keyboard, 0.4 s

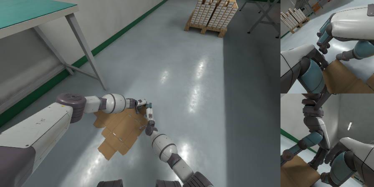R 87 890 442, 4 61 79, 1 -79 61, 31, tips 24 33 153, 30 84 155, 5 85 155. L 25 928 468, 5 100 6, -76 8 -64, 79, tips 17 20 149, 30 -81 156, 5 -77 156. Base. Head 0 55. Camera 949, 0 82 57, 100 0 0

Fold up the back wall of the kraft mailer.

R> s1 x4 thumb -2 -1 1 L> x18 thumb 0 1 0 index 0 8 -2 middle 0 1 0
